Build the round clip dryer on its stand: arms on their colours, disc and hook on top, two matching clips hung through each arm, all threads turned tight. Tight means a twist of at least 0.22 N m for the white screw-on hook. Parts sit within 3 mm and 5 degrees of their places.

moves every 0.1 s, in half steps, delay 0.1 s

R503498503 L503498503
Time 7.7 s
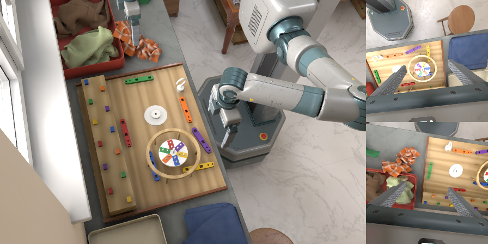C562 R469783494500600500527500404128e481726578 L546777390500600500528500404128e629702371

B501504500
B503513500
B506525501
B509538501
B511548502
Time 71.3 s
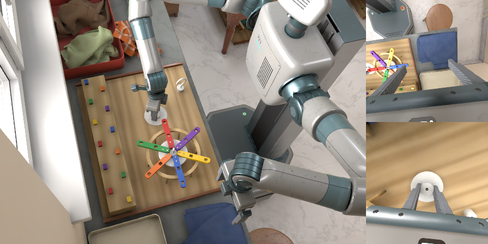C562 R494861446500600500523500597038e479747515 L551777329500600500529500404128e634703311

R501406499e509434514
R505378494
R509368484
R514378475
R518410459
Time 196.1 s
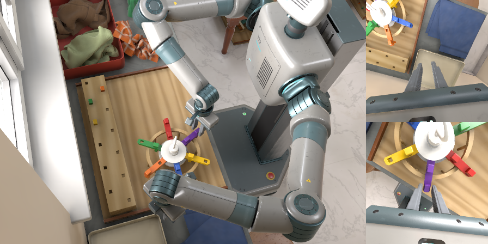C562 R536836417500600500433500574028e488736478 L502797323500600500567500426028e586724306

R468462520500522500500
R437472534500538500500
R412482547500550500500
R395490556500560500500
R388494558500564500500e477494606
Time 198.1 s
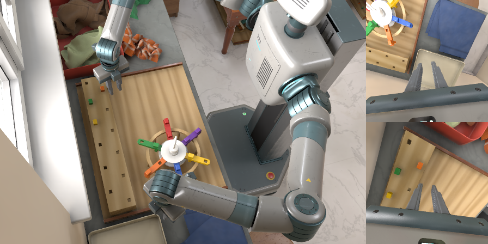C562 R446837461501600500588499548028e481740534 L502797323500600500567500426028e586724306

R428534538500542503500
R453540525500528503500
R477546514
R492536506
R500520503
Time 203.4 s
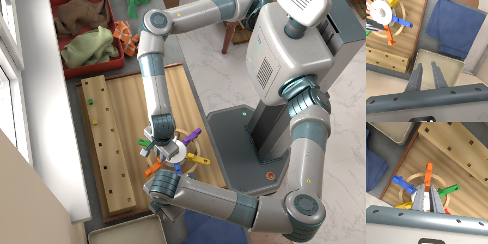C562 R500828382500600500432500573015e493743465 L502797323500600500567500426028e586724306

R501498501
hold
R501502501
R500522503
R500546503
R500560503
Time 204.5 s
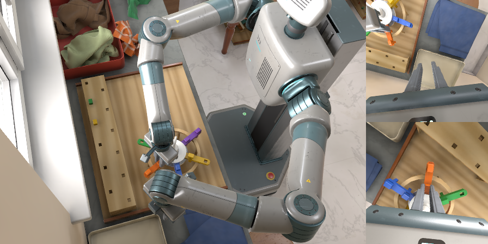C562 R500840382500600500432500573015e492750464 L502797323500600500567500426028e586724306

hold
R500498503500500500513
hold
hold
hold
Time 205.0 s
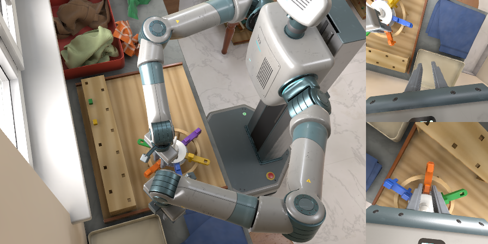C562 R500840382500600500432500573028e492750464 L502797323500600500567500426028e586724306

R501488501
R501470501
R492458512500496500500
R474462528500488500500
R449476551500478500500
R424494572500468500500
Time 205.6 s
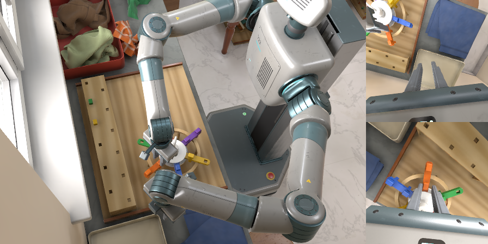C562 R497834384500600500429500570028e490746469 L502797323500600500567500426028e586724306

R408504587500460500500
R401508594500458500500e465510587
R400508596500456500500e469510588
R400506596500456500500e473514583
R400508596500456500500e477518579
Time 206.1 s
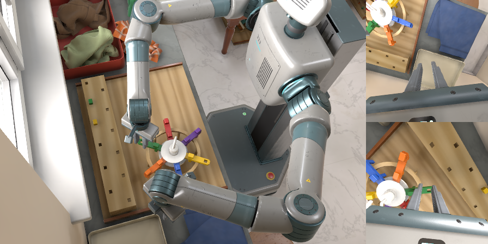C562 R476835403500600500411500546028e483748488 L502797323500600500567500426028e586724306

R400508596500456500500e481518575
R400508596500456500500e485516567
R400508596500456500500
R400508596500458500500
R400508596501458501500
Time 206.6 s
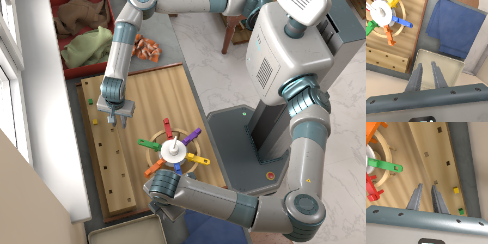C562 R454837424501600500401501514028e479751505 L502797323500600500567500426028e586724306

R400506596501456501500
R400506596501456501500
R407512591500458500500
R415520582499462501500
R435530563499470501500
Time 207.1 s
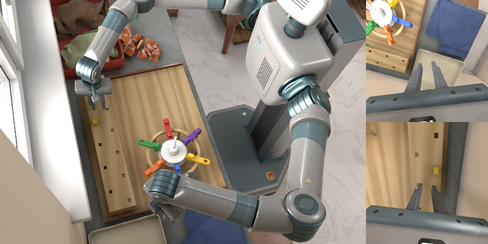C562 R432840444501600500402501482028e478756514 L502797323500600500567500426028e586724306

R462542539
R485538516
R499524504501498501500
hold
hold
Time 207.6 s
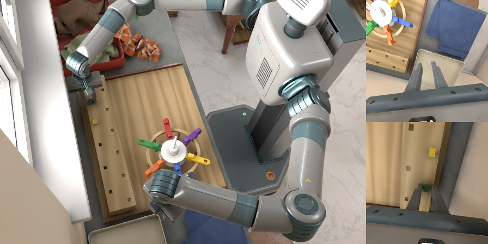C562 R425847450500600500404500471028e478761514 L502797323500600500567500426028e586724306

hold
hold
R500498503499500501472
R501494501
R500472503
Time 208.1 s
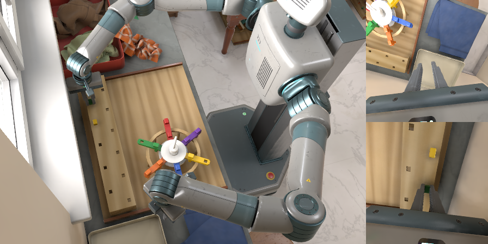C562 R425847450500600500404500471015e478760515 L502797323500600500567500426028e586724306

R501446501
R501422501
R506412500500498500500
R523428486500490500500
R545452468500478500500
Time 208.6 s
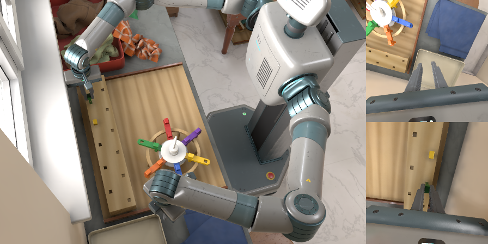C562 R426833449500600500405499470015e478752516 L502797323500600500567500426028e586724306

R572470444500464500500
R591476429500454500500e501480472
R604476418500450500500e502478462
R608478417501448499500e505482456
R608480417500448497500e504488447
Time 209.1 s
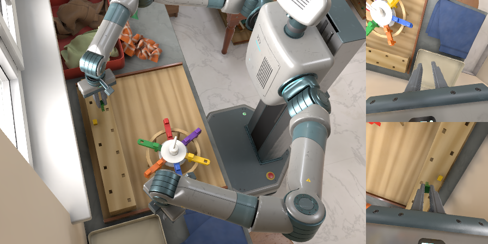C562 R447827432499600500422499437015e479747512 L502797323500600500567500426028e586724306

R606480415500446497500
R606482415499446499500
R609482415499446499500
R609484415500448500500
R604488418500450500500
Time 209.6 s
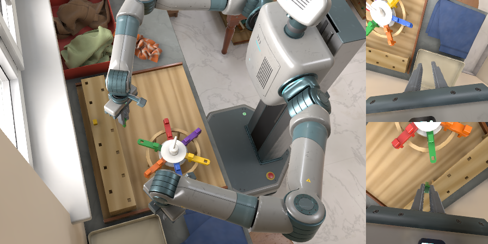C562 R468824415500600500450500413015e481744498 L502797323500600500567500426028e586724306

R586496432500458500500
R564504450499468499500
R537506474499482499500
hold
hold
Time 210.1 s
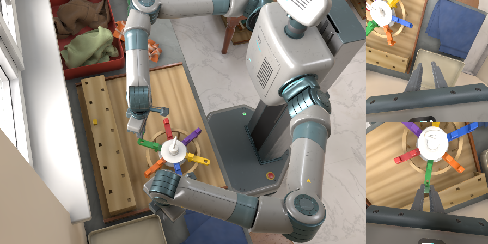C562 R481824404500600500471500404015e483745489 L502797323500600500567500426028e586724306

R503498503
hold
hold
hold
R501508501
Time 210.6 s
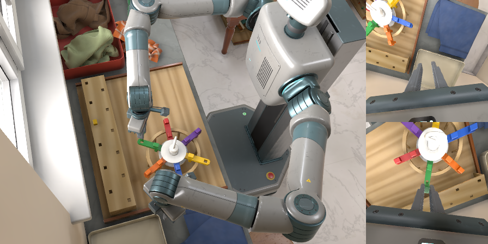C562 R481824404500600500471500404015e483745489 L502797323500600500567500426028e586724306

R501520501
R501524501
R501520501
R501510501
hold
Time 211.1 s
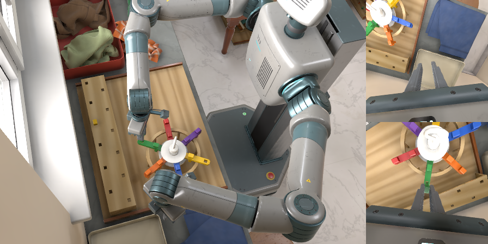C562 R481828404500600500471500404015e483748488 L502797323500600500567500426028e586724306

hold
hold
R502522504
R500546503
R500564503
R501560501e501536490
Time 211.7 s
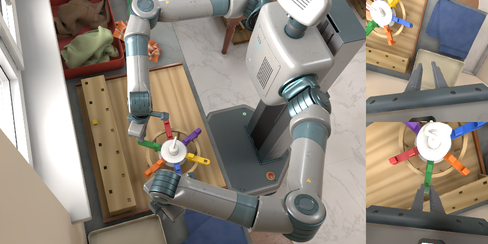C562 R481835404500600500471500404015e482752488 L502797323500600500567500426028e586724306

R503540503e501522493
R503518503
hold
hold
hold
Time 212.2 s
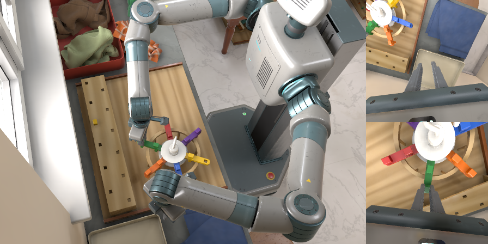C562 R482840404500600500471500404015e482754487 L502797323500600500567500426028e586724306

R500498503500498500513
hold
hold
hold
R501494501
R501478501
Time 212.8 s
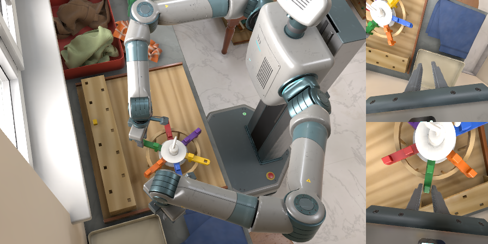C562 R481840404500600500471500404028e482754487 L502797323500600500567500426028e586724306

R499460504500502500500
R482454511500512500500
R463462520500524500500
R435478533500540500500
R413492543500550500500
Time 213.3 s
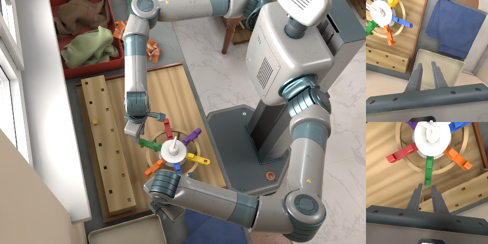C562 R476833406500600500460500408028e482750490 L502797323500600500567500426028e586724306

R398506550500558500500
R395514551500560500500
R394518552499562501500
R395520551499562501500
R396524552499562501500
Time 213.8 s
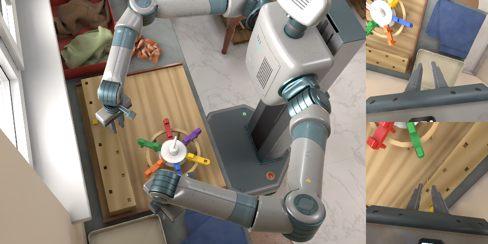C562 R452836417501600500423500436028e480753497 L502797323500600500567500426028e586724306

R398526550501560501500
R407530546501554501500
R425534538501546501500
R452540526500530503500
R477540514
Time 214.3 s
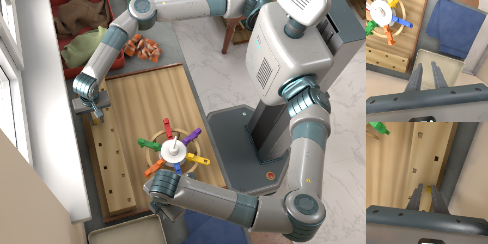C562 R433843426501600500405501470028e480760495 L502797323500600500567500426028e586724306

R495530506
hold
hold
hold
hold
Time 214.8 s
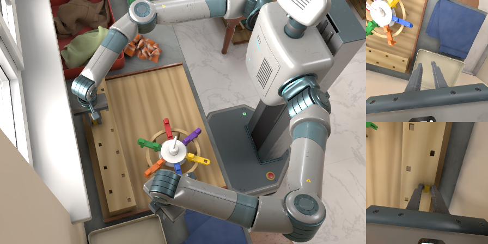C562 R432847426500600500404500471028e481762495 L502797323500600500567500426028e586724306

R501498501500500500472
hold
hold
hold
R503484503
R502458504
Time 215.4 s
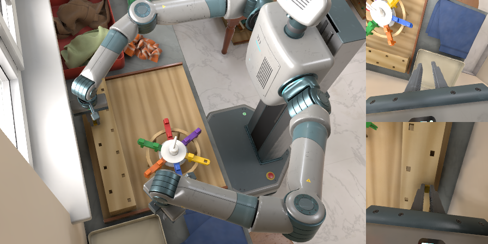C562 R432847426500600500404500471015e481762495 L502797323500600500567500426028e586724306

R502424504
R503398503
R514396505500506500500
R534414510500516500500e498444523
R564440515499530499500e495450541
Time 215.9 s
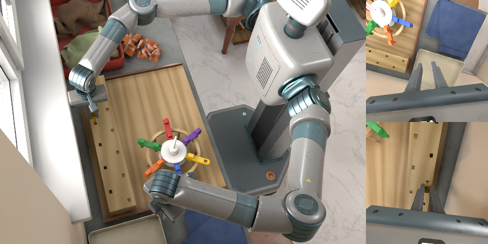C562 R434828426499600500403499474015e480750499 L502797323500600500567500426028e586724306

R594458521499542499500
R616470524499552499500
R629478525500558497500
R633484526500560497500
R634490524500560497500
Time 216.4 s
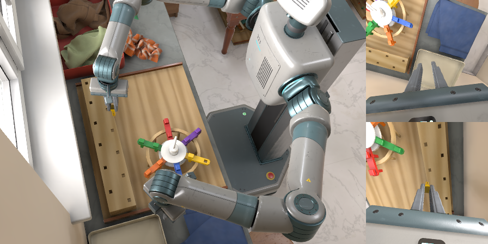C562 R458822431499600500401499512015e480741513 L502797323500600500567500426028e586724306

R633492520500560497500e505468524
R632494512500562497500
R630492502501564499500
R628494492501564499500
R622492478500562497500
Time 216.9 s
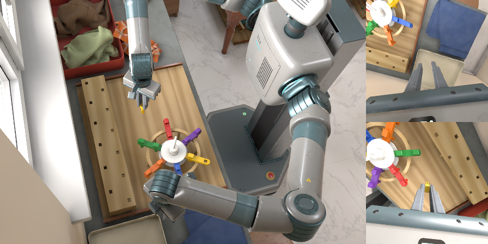C562 R487820432499600500417499556015e481733515 L502797323500600500567500426028e586724306

R617494469499562499500
R608492458499560499500
R604494448499560499500
R596494439499558499500e521476406
R593494430500558500500
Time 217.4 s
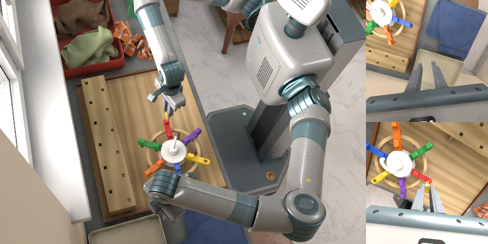C562 R510819422500600500451500587015e484727500 L502797323500600500567500426028e586724306

R591492420500558500500
R590494409499560499500
R589494402499560499500
R586498399499560499500
R584502401499560499500
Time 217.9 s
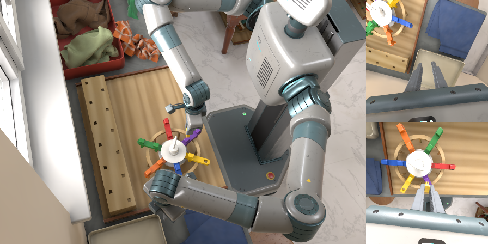C562 R529818402500600501494499600015e493723474 L502797323500600500567500426028e586724306

R582510404497558500500
R571518419499550501500
R554528441499536501500
R532528464499522499500
R516518485
